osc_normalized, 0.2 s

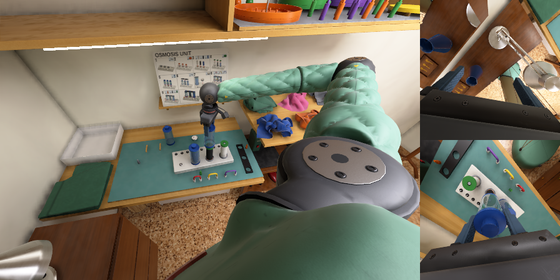R 556 -459 284, 1 0 -100, -41 91 0, 59. L 470 495 514, 0 0 -100, 0 -100 0, 110. Base. Head -43 46. Camera 117 -54 837, 50 -47 -73, -68 -73 0

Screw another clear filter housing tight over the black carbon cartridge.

[-0.002, -0.002, -0.018, 0.000, 0.000, 0.000, 0.12, 0.000, 0.000, 0.000, 0.000, 0.000, 0.000, -1.00, 0.000, 0.000, 0.000, 0.000, 0.000]
